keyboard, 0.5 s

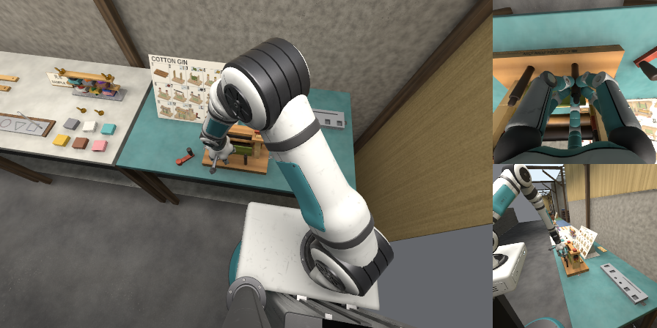R -99 824 445, 3 97 23, -41 -20 89, 19, tips 0 -15 145, 15 -5 145, 11 15 146, -11 15 146, -15 -4 146. Base. Camera 1723, 0 90 43, 100 0 0

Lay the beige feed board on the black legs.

> z10 thumb 0 -3 1 index 1 -1 1 middle 0 0 1 ring 0 0 1 little -1 -1 1
